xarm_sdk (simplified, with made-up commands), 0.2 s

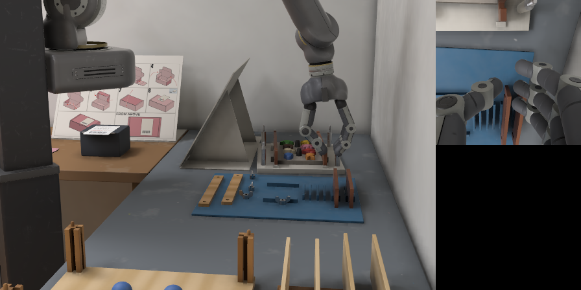R 608 -224 97, 11 -9 -99, 75 -64 15, 14, tips 0 -20 176, 30 17 178, 0 17 178, -30 17 178. Base. Camera -451 -1319 453, 54 81 -23, 83 -55 -1
arm.set_servo_cartesian([608.4, -223.8, 96.6, 171.7, -0.1, 49.4])
arm.set_gripper_position(77)
arm.move_thumb(0.0, -19.9, 176.2)
arm.move_index(30.3, 17.3, 178.3)
arm.move_middle(0.0, 17.2, 177.8)
arm.move_ring(-30.3, 17.3, 178.0)
base.move(0.0, 0.0, 0.0)

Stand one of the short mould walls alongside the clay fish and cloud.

arm.set_servo_cartesian([573.4, -270.7, 85.0, 171.0, 0.0, 48.4])
arm.set_gripper_position(75)
arm.move_thumb(0.0, -19.8, 176.3)
arm.move_index(30.3, 17.7, 178.1)
arm.move_middle(0.0, 16.8, 177.7)
arm.move_ring(-30.3, 17.4, 178.0)
base.move(-0.1, 0.0, 0.0)
